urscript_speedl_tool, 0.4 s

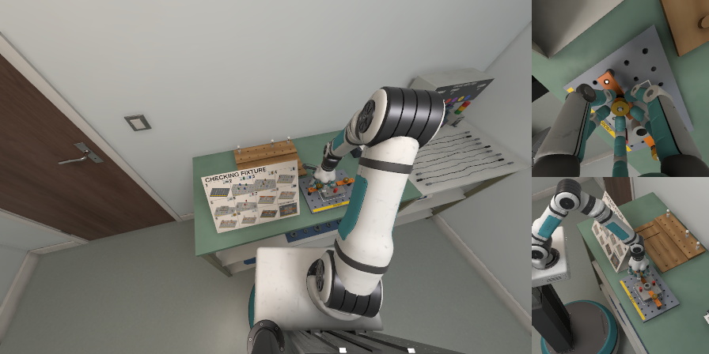R 278 770 505, 0 100 0, 95 0 32, 33, tips 0 -24 146, 23 -7 146, 14 20 146, -14 20 146, -23 -8 147. Base. Camera 861, 0 81 59, 100 0 0

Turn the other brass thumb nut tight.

speedl(in_tool([0.001, -0.002, 0.002, 0.00, 0.00, -1.99]), a=5)
rq_move(201)
set_thumb([0.000, 0.000, 0.000])
set_index([0.002, 0.000, 0.000])
set_middle([0.000, 0.000, 0.000])
set_ring([0.000, 0.000, 0.000])
set_little([0.000, 0.000, 0.000])
set_base([0.000, 0.000, 0.000])
